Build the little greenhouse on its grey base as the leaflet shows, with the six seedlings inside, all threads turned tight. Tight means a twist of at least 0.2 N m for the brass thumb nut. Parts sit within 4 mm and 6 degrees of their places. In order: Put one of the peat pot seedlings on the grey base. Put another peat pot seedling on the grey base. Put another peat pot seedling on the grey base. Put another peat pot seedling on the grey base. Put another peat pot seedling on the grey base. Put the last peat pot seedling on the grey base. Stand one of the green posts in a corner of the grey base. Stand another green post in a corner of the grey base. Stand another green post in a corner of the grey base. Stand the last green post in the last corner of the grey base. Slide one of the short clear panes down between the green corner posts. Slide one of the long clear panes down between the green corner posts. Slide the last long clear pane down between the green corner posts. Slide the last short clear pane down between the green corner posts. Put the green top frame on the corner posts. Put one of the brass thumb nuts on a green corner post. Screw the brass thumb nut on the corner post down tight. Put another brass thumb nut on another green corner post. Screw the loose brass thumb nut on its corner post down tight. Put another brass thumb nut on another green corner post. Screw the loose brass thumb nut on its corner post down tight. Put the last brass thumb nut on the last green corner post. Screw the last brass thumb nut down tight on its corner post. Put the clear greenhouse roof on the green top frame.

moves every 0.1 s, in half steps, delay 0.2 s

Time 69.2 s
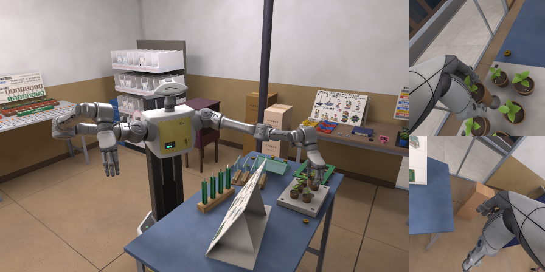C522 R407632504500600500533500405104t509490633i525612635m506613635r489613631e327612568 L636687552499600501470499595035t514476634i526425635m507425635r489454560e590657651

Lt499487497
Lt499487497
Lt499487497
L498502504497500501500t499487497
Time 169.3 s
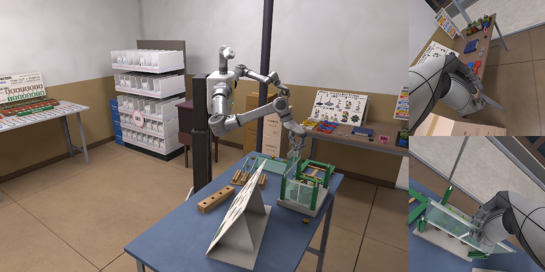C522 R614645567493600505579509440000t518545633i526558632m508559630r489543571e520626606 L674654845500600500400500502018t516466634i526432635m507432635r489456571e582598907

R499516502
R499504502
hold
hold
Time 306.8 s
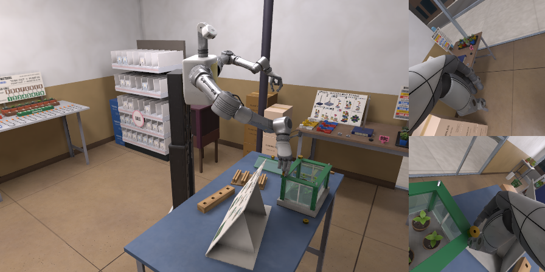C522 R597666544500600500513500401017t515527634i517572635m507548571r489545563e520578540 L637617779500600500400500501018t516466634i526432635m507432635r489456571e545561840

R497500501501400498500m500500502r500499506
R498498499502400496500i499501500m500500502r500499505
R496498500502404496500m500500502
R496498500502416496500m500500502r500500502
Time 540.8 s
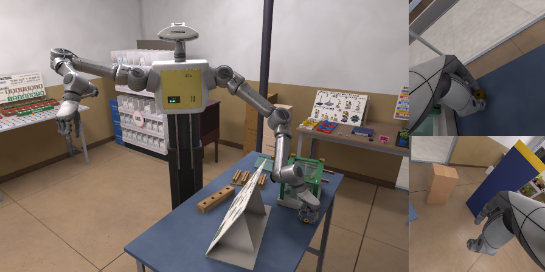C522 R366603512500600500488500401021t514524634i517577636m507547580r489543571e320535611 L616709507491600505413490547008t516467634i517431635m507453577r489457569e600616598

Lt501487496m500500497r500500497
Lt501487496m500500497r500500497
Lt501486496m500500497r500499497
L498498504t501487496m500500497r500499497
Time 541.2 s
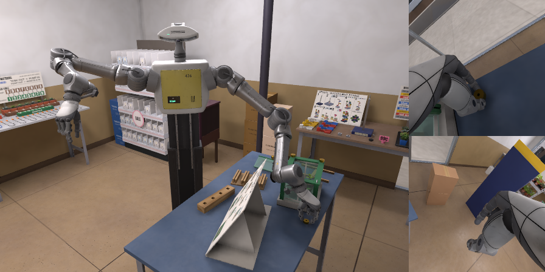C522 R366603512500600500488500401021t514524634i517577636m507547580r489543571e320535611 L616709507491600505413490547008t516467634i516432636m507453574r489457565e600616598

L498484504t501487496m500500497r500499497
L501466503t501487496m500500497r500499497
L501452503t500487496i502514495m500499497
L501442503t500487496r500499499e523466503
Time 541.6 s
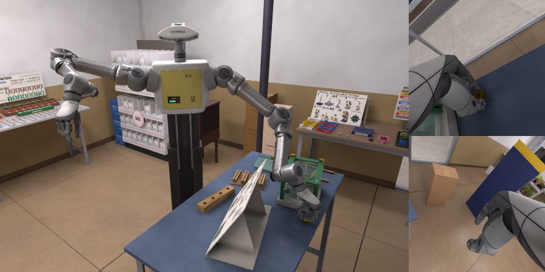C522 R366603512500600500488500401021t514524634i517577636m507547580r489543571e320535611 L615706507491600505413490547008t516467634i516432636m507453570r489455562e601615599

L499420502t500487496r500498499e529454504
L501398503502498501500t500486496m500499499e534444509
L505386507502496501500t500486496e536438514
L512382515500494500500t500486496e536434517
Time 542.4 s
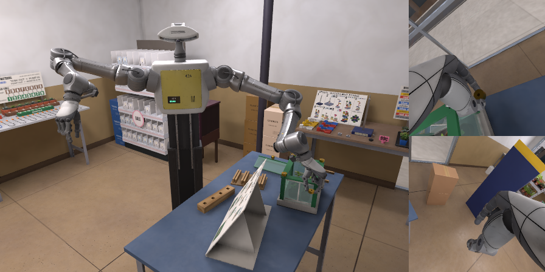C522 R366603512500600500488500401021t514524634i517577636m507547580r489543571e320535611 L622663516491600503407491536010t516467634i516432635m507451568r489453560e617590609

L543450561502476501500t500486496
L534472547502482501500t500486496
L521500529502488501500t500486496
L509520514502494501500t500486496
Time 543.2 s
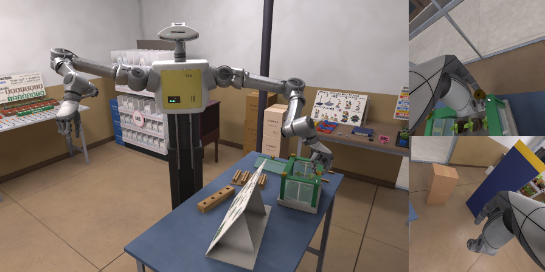C522 R367603512500600500488500401021t514524634i517577636m507547580r489543571e320535611 L631658528490599502403490520010t516467634i516432635m507451568r489453560e621581619

L499498502t500486496
Lt500486496
L499502502t500486496
L499504502499500497500t500486496
L497506501t500486496
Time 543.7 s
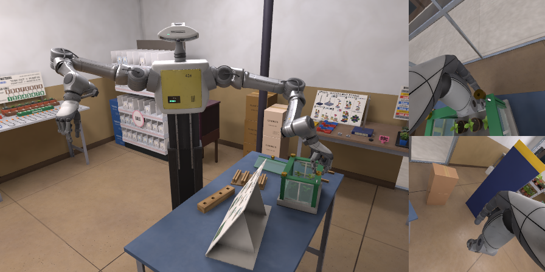C522 R367603512500600500488500401021t514524634i517577636m507547580r489543571e320535611 L631658528490599502403490520010t516467634i516432635m507451568r489453560e621581619

L496508503499500497500t500486496
L496508503500500496500t500486496
L497508501t500486496
L497508501499500497500t500486496
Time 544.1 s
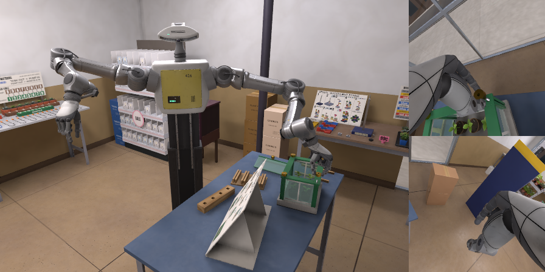C522 R367603512500600500488500401021t514524634i517577636m507547580r489543571e320535611 L631660528493600502402492520010t516467634i516432635m507451568r489453560e621583619

L497508501t500486496
L497508501499500497500t500486496
L499508502t500486496
L498508504t500486496
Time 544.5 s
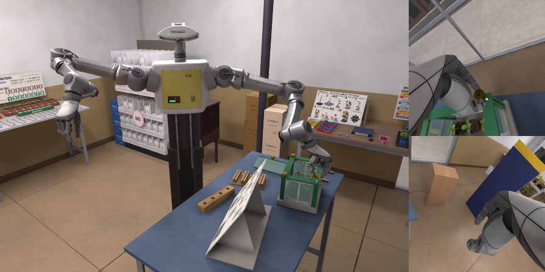C522 R367603512500600500488500401021t514524634i517577636m507547580r489543571e320535611 L631662528494600502402494520010t516467634i516432635m507451568r489453560e620585618

L499508502t500486496
L501508503t500486496
L501508503t500486496
L499508502t500486496
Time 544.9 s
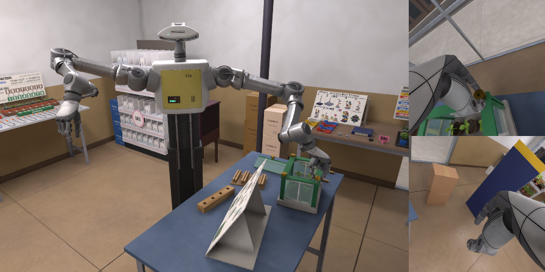C522 R367603512500600500488500401021t514524634i517577636m507547580r489543571e320535611 L630664528495600502402494520010t516467634i516432635m507451568r489453560e620587618

L498508504t500486496
L498506504t500486496
Lt500486496
Lt500486496
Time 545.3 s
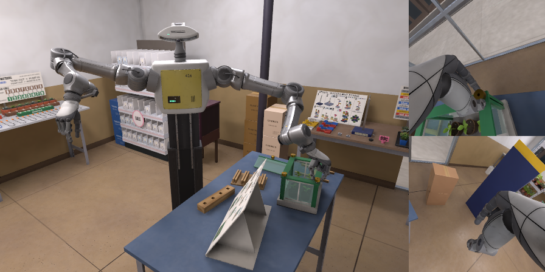C522 R367603512500600500488500401021t514524634i517577636m507547580r489543571e320535611 L631667528495600502402494520010t516467634i516432635m507451568r489453560e620588618

L499498502t500486496
Lt500486496
Lt500486496
Lt500486496
L499500502t500486496
Lt500486496
Lt500486496
Lt500486496
Lt500486496
L501498503500502500500t500484495i503516495
L501500503498512499500t500481494i503518494
L499500502497528501500t500481494i503519494e507484513
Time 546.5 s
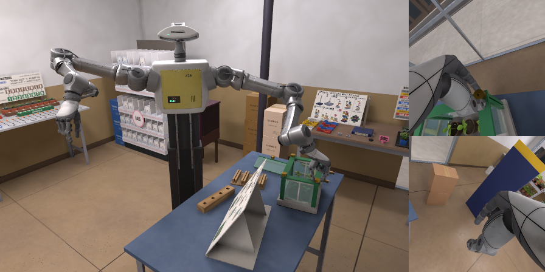C522 R366603512500600500488500401021t514524634i517577636m507547580r489543571e320535611 L631667528495600502402494520009t516467634i517432635m507451568r489453560e620588618

L499500502497550501500t500481494
L501500503497568501500t500481494i503519493
L501500503495572502500t500481494
L501500503495568502500t500481494
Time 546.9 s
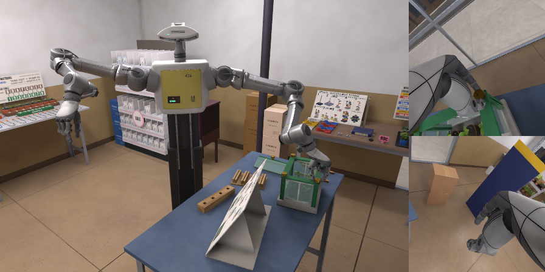C522 R366603512500600500488500401021t514524634i517577636m507547580r489543571e320535611 L631667528495600502415495552009t516467634i516432635m507451567r489453560e622582624

L501500503495566502500t500481494
L501500503496560503500t500481494
L501498503496538503500t500481494
Lt500481494
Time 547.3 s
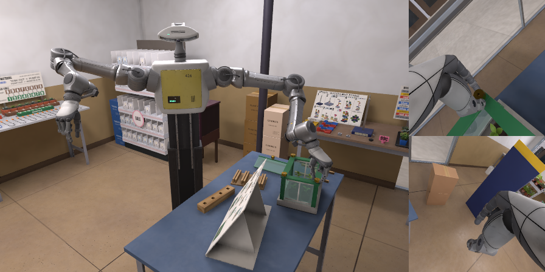C522 R366603512500600500488500401021t514524634i517577636m507547580r489543571e320536611 L631667528495600502449496586009t516467634i517433635m507451567r489453560e624576629

Lt500481494
Lt500481494
Lt500485496i502514496
Lt500495499i501505499
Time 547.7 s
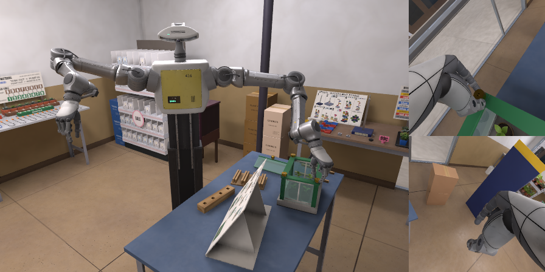C522 R366603512500600500488500401021t514524634i517577636m507547580r489543571e320536611 L631667528495600501454496589012t515469634i516431635m507451567r489453560e624575630

Lt500501500i500499500
hold
Lt500501500
Lt500501500i500499500
Lt500503500i500497500
Lt499504500i500495500
Li500497500
L499498502i500498500m500501505r500502505
Li500499500m500502508r500503507
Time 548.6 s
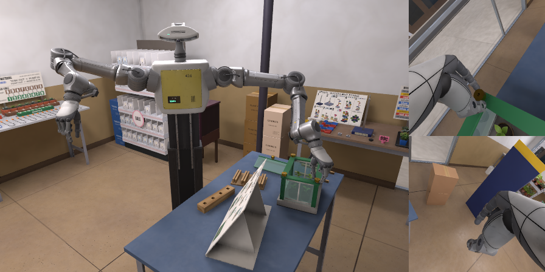C522 R367603512500600500488500401021t514524634i517577636m507547580r489543571e320536611 L631667528495600501454496589017t515472634i516427635m507451567r489453560e624575630

Lm500501509r500502508
Li500499500m500502505r500501506
Lm500501504r500501504
Lm500500502
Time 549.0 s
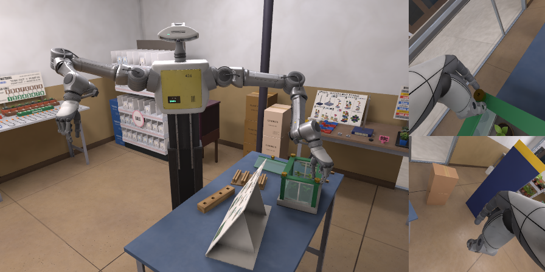C522 R367603512500600500488500401021t514524634i517577636m507547580r489543571e320536611 L631667528495600501454496589018t515473634i517425635m507453576r489456568e624575630

Lm500500502
Lm500499502r500500501e499516502
Le496542516
L498500504e492562523
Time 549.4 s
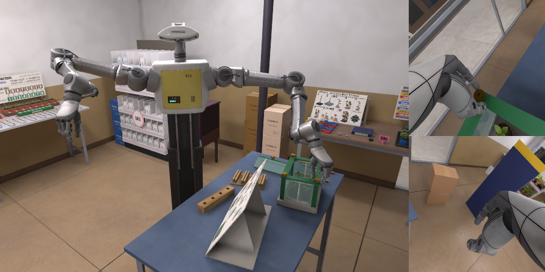C522 R367603512500600500488500401021t514524634i517577636m507547580r489543571e320536611 L631667528495600501455496589018t515474634i517425635m507454579r489457571e624576630

Le488574523
L499500502e484578521
Le478584516
Le470592514
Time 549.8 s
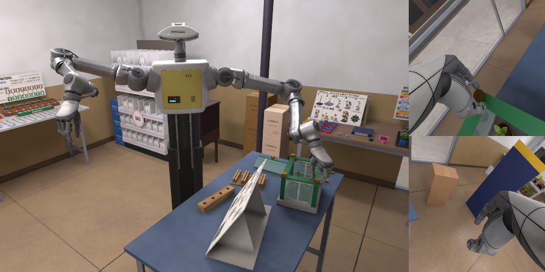C522 R367603512500600500488500401021t514524634i517577636m507547580r489543571e320536611 L631667528494600501455496589018t515474634i517425635m507453580r489457571e621590636

Le464596508
Le456598502
L499498502e447600493
Le439598482
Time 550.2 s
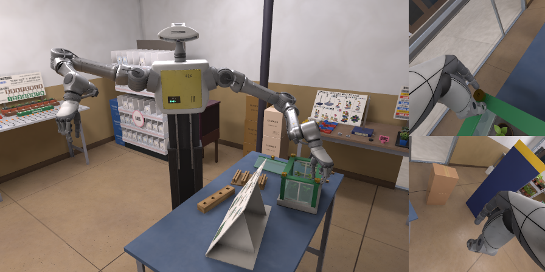C522 R367603512500600500488500401021t514524634i517577636m507547580r489543571e320536611 L631667528494600501455496589018t515474634i517425635m507453580r489457571e614610639

Le433594472
Le428588460
Le424580451
Le421570443
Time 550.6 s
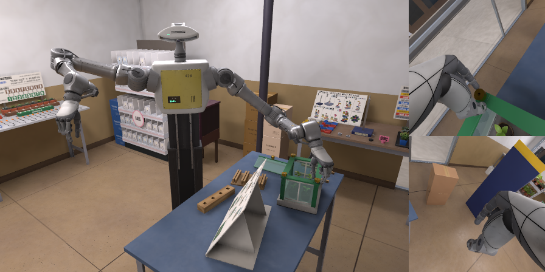C522 R367603512500600500488500401021t514524634i517577636m507547580r489543571e320536611 L631667528494600501454496589018t515474634i517425635m507453580r489457571e600630634

Le419560435
Le424546433
L496498498e453524453
Le484506478
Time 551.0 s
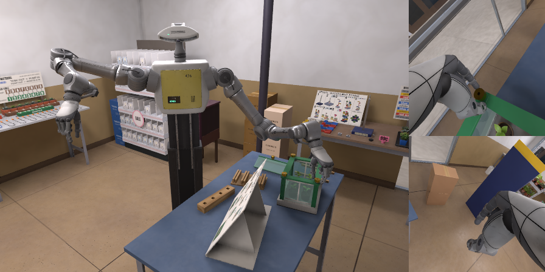C522 R366603512500600500488500401021t514524634i517577636m507547580r489543571e320536611 L631667528494600501454496589018t515474634i517425635m507453580r489457571e583643623

hold
hold
hold
L500494500499494493500t500499500i500501500
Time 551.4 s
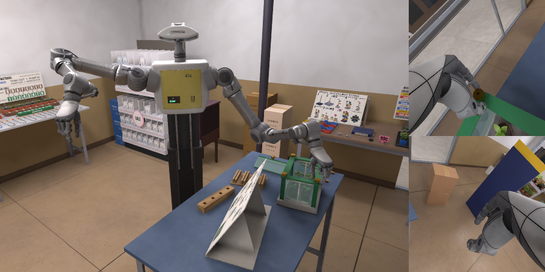C522 R366603512500600500488500401021t514524634i517577636m507547580r489543571e320535611 L631667528494600501455496589018t515474634i517425635m507453580r489457571e581644621

L500490500499484488500t500494499i500506499m500500499r500500499
L499492502500464491500t500498500i500502500m499500500r501500500
L499496502500444496500t500501500i499500500r500500501
L498500499499434497500m500500501r500500501
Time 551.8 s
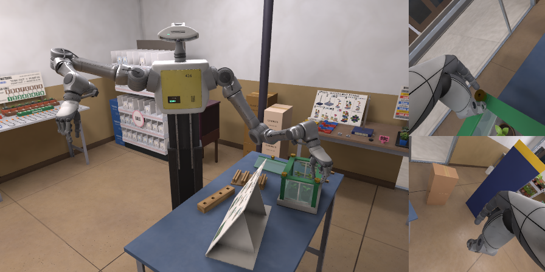C522 R366603512500600500488500401021t514524634i517577636m507547580r489543571e320536611 L631666528500600501442499582013t515470634i517428635m507453579r489457571e578646620

L500500500501430498500
L500498500501432498500i500499500
L499498502501438498500
L499500502501462498500
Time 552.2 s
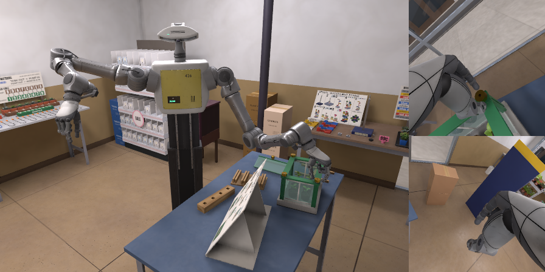C522 R366603512500600500488500401021t514524634i517577636m507547580r489543571e320536611 L631666528500600500408500538017t515473634i516426635m507453580r489457572e567649609

hold
hold
L501498503500500500500
hold
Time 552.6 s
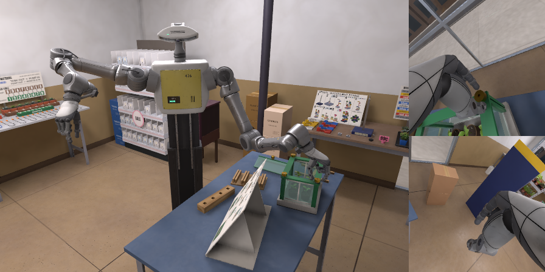C522 R366603512500600500488500401021t514524634i517577636m507547580r489543571e320535611 L631666528501600501404500528017t515473634i516426635m507453580r489457572e565648605

hold
L502500501
hold
hold
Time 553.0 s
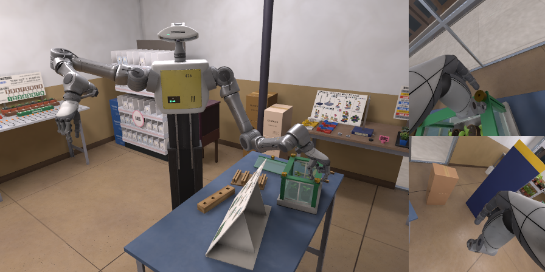C522 R366603512500600500488500401021t514524634i517577636m507547580r489543571e320535611 L631666528501600501404500528017t515473634i516426635m507453580r489457572e565648605

hold
L500504504500502500500t501497500i500503500
L501506507500504500500t501496500i500504500
Li500504500
L501500503500502500500t501497500i500505500
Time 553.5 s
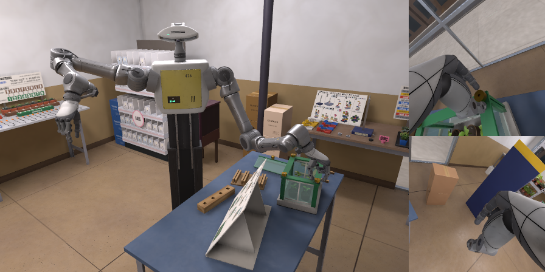C522 R366603512500600500488500401021t514524634i517577636m507547580r489543571e320535611 L631667528501600501405500530013t515470634i516428635m507453580r489457572e565649606

L499500502500504500500t500500501i500504500
L501500503500510500500t500502500i500505500
L502498501500532500500t500498499i500503499
L501500503499558502500t501489497i502510497m500500498r500500497
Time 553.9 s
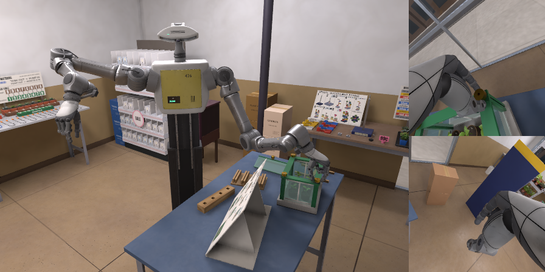C522 R366603512500600500488500401021t514524634i517577636m507547580r489543571e320535611 L631667528501600501406500533012t515470635i516432636m507453580r489457572e565649607

L502500505499582502500t502481495i503517494m500500496
L503498504499598502500t501481494i503519493r500500497
L501498503499604502500t501481495i503519493m500500497r500500497
L501498503499606502500t501482495m500500497r500500497
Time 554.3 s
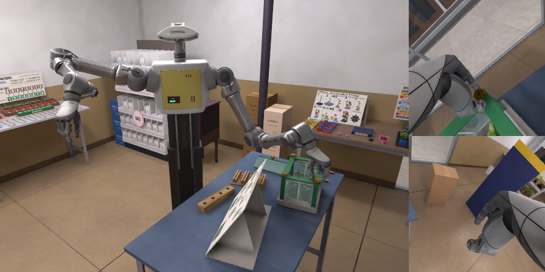C522 R366603512500600500488500401021t514524634i517577636m507547580r489543571e320535611 L631667528501600502446499584009t516468634i517433635m507453577r489457569e575647619

L501498503498606504500t501482495i503519493m500500497r500500497
L501498503500606504500t501482494m500500497r500500497e581432504
L502498505500604504500t501482494m500500497r500499497
L501496503500604504500t501482494m500500497r500499497
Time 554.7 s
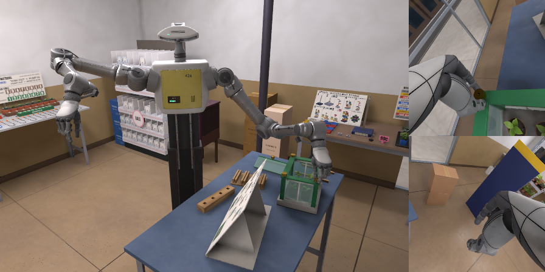C522 R366603512500600500488500401021t514524634i517577636m507547580r489543571e320536611 L631667528502600502522498597009t516468634i517433635m507453573r489457565e594635625

L501496503498604504500t501482495m500500497r500499497
L503496504498602504500t501482494m500500497e529426407
L503496504501596503500t501482494m500499497r500499498
L500496504502586501500t501482495
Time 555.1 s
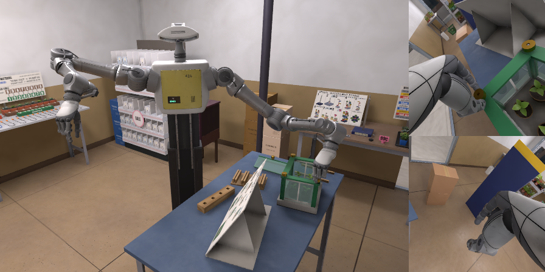C522 R366603512500600500488500401021t514524634i517577636m507547580r489543571e320536611 L631667528501600500584500555009t516468634i517433635m507453569r489455561e604620612

L500494504502552501500t501482495r500498499
L500494504502518501500t501482495
Lt501482494
L502496505t501482494
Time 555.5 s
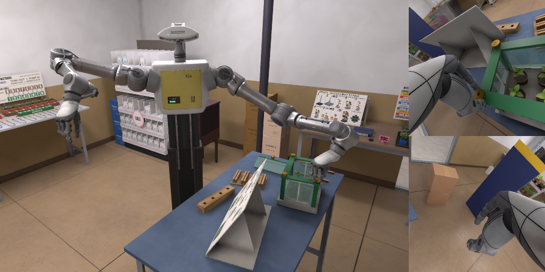C522 R366603512500600500488500401021t514524634i517577636m507547580r489543571e320536611 L631667528500600500597500526009t516468634i517433635m507452568r489454560e604611599

Lt501482494
Lt501483495
L499498502500500500500t501483495
Lt501483495
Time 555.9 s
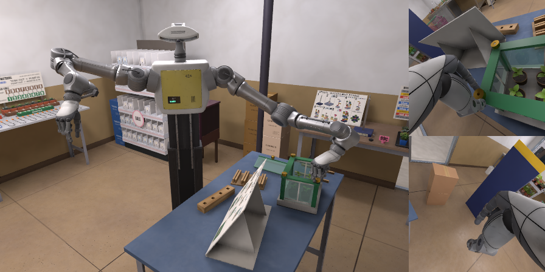C522 R366603512500600500488500401021t514524634i517577636m507547580r489543571e320535612 L631667528500600500597500526009t516467634i516433635m507452568r489453560e604610599

Lt501482494
Lt501482494
Lt501482494
Lt501483494
Lt500483494
Lt500483495
Lt500483495
Lt500492498i501509497
Lt500500499i500499500
L500494504501500498500t500501500
L498490504501496498500
L498492504500480500500t500501500i500500499
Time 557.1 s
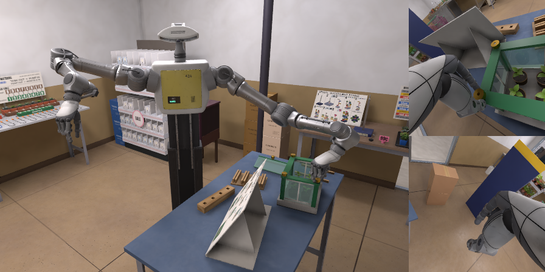C522 R367603512500600500488500401021t514524634i517577636m507547580r489543571e320536611 L631667528500600501596499527012t515469633i516430635m507452568r489453560e604610599

L498496504498454499500t500501500i500499500
L498498504498432499500t500503500i500498500
L498498504498416499500t500502500i500498500
L499498502497406501500m500500501
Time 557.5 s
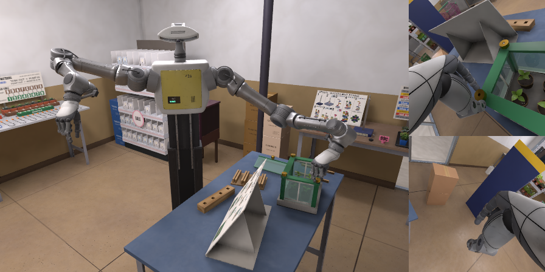C522 R367603512500600500488500401021t514524634i517577636m507547580r489543571e320536612 L631666528501600501584498555014t515470633i516429635m507452568r489453560e605617609

L499500502497402501500i500499500m500500502r500501502e465570572
L499500502498402499500i500498500m500501506r500502505
L497500501498400499500t500501501m500500506r500501506e443568536
L497498501496400498500m499500507r500501506
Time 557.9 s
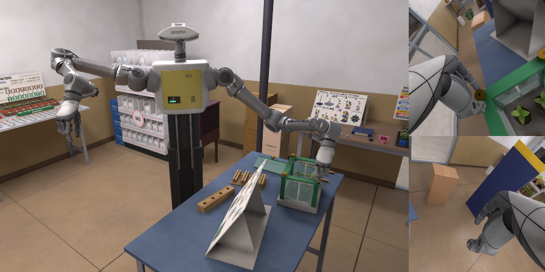C522 R367603512500600500488500401021t514524634i517577636m507547580r489543571e320536611 L631666528500600502518498598016t515471633i516427635m507453572r489455563e598631625

L497498501497400496500r500501506e422564489
L497498501499400497500
L497500501501400498500m500500502r500501503
L497500501502400496500m500500502
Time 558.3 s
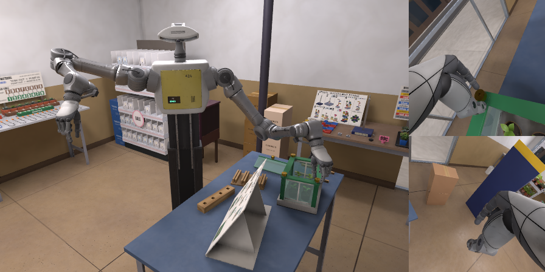C522 R366603512500600500488500401021t514524634i517577636m507547580r489543571e320536611 L631666528499600500446499584017t515472634i516426635m507452577r489456570e583644624

L497500501502400496500m500500502
L498498499502426496500m500500502
L497498501502466496500
hold
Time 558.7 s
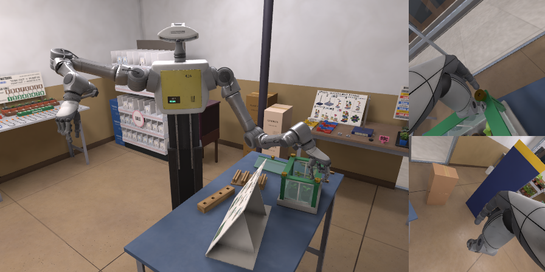C522 R366603512500600500488500401021t514524634i517577636m507547580r489543571e320536611 L631666528499600500409500541017t515473634i516426635m507453579r489456571e569649611

Lm500500501
hold
hold
L502502501500502500500t501497500
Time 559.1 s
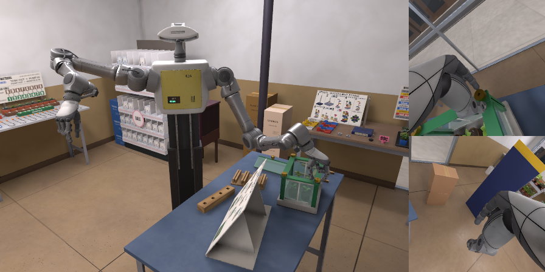C522 R366603512500600500488500401021t514524634i517577636m507547580r489543571e320536611 L631666528500600500407500538017t515473634i516426635m507453580r489456571e569649610

L505506503t501494500i500503501
L505504503500502500500
Lt501495500i500504500
L501500503t500501500i500506500
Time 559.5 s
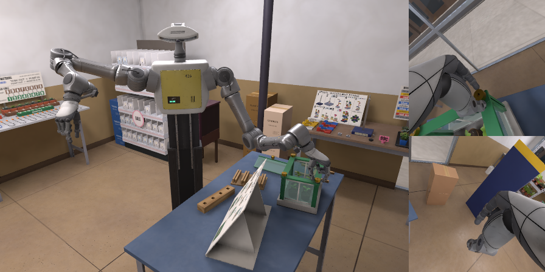C522 R366603512500600500488500401021t514524634i517577636m507547580r489543571e320536611 L631667528500600500408500539012t515469635i517427636m507453580r489456571e569649610

L501500503i500507500
L501500503500504500500
L501500503500510500500t501492498i500504498
L501500503500532500500t502482495i502509496m500500497r500500498
